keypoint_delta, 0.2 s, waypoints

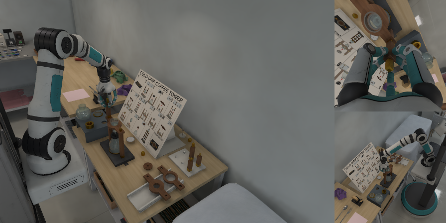R -311 697 1142, 2 100 -1, -58 2 82, 23, tips 0 -21 146, 19 -6 146, 9 16 145, -10 16 145, -18 -6 146. Base. Camera 1012, 3 54 84, 100 -6 0

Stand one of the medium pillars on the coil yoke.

R499496500515500479487501519t500487501i513496500m510511501r490510501l486495500 B500500500
